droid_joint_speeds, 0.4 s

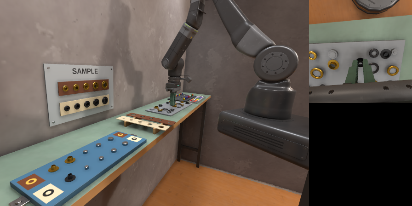R joints -19 49 97 0 34 -12, 510 88 46, 0 0 -100, -52 85 0, 11. Torso joints 494. Base. Camera -217 654 244, 83 -51 -22, -51 -86 5

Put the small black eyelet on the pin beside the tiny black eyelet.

[-0.53, -0.16, 0.22, 0.00, -0.06, 0.53, 1.00, 0.000, 0.000, 0.000, 0.000]
